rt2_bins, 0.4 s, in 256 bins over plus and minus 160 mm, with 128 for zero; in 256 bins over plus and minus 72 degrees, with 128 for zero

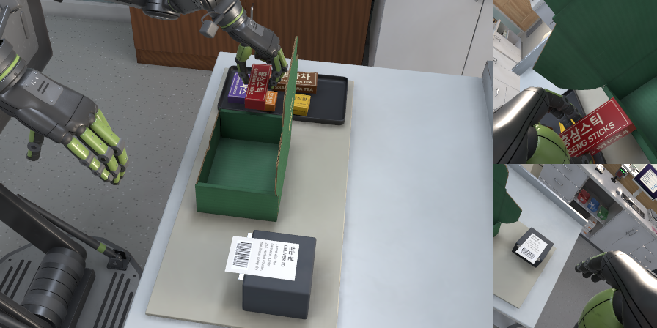R 370 -364 363, 0 0 -100, 100 0 0, 96, tips 15 -12 123, 21 106 124, 4 106 125, -13 107 122, -28 104 102. L 536 167 124, 0 1 -100, -100 -1 0, 37, tips 15 -20 124, 24 -73 126, 6 -73 125, -10 -42 57, -22 -42 51. Base. Camera 676 -918 925, -11 71 -69, 99 16 1

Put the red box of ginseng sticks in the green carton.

0 128 128 128 128 128 128 0 128 128 128 128 128 128 128 128 128 128 128 128 128 128 128 120 57 128 128 128 128 194 128 128 128 128 128 128 128 128 128 127 127 127 128 128 128 128 128 128
